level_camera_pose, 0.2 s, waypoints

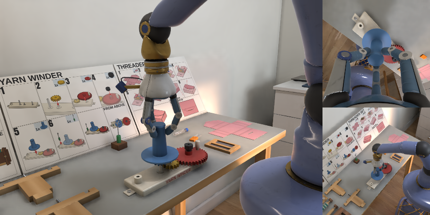R -13 240 657, 0 100 1, 54 -1 84, 28, tips 0 -23 146, 19 11 145, -19 11 146. Base. Camera 378, -1 26 96, 100 3 0
R497560414500600501554499584028t500500500i500500500m500500500 B500500500

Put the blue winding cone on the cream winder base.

R497561414500600501554499584014t500513495i482490490m518491491
